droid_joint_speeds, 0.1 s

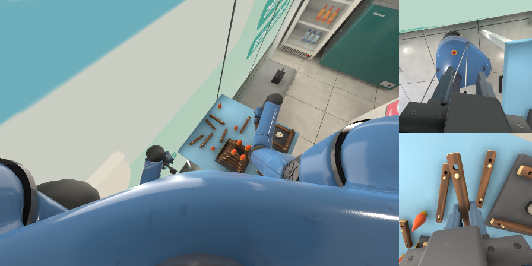R joints 29 18 81 0 -99 -15, 488 -440 79, 0 1 -100, -24 -97 -1, 17. L joints -17 -26 128 0 -102 47, 265 162 84, 0 0 -100, 50 -86 0, 42. Torso joints 756. Base. Camera 90 -6 860, 41 -5 -91, -11 -99 0

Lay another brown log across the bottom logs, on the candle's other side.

[0.42, 0.04, -0.14, -0.03, 0.08, 0.63, 1.00, 0.01, 0.00, 0.00, 0.00, 0.00, -0.01, 0.55, 0.000, 0.000, 0.000, 0.00]
